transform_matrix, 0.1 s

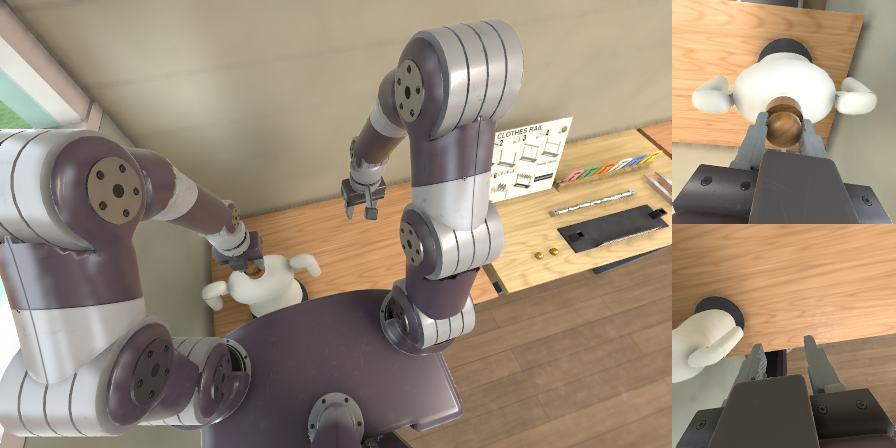R 361 -181 443, 3 0 -100, 2 -100 0, 48. L 300 123 412, 0 0 -100, 10 100 0, 39. Base. Camera 5 -18 1047, 48 -13 -87, -27 -96 0
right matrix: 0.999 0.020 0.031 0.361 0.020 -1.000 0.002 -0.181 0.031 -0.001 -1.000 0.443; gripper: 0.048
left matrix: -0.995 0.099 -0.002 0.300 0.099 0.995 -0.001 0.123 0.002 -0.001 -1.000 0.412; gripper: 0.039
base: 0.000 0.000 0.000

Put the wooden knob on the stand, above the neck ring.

right matrix: 0.999 0.020 0.030 0.362 0.020 -1.000 0.001 -0.181 0.030 0.000 -1.000 0.443
left matrix: -0.995 0.099 -0.003 0.301 0.099 0.995 -0.001 0.123 0.003 -0.001 -1.000 0.412; gripper: 0.049
